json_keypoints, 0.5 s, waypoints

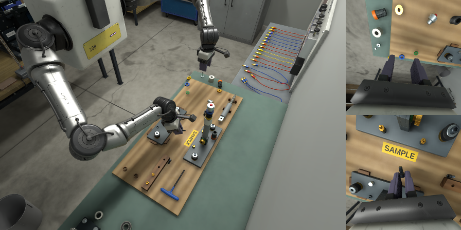R 482 -45 77, 31 16 -94, 43 -90 -2, 11. L 432 326 184, 0 0 -100, -1 -100 0, 40. Base. Camera 754 -534 865, -33 54 -77, 86 51 -1
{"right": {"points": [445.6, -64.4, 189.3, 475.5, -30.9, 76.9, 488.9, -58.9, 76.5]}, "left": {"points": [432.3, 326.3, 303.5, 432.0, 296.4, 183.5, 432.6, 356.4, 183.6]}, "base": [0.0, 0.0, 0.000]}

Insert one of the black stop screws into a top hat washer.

{"right": {"points": [401.6, -43.1, 188.1, 452.5, -6.8, 85.2, 469.4, -14.7, 92.8]}, "left": {"points": [432.1, 326.2, 304.1, 432.1, 296.1, 184.1, 432.1, 356.2, 184.1]}, "base": [0.0, 0.2, 0.000]}
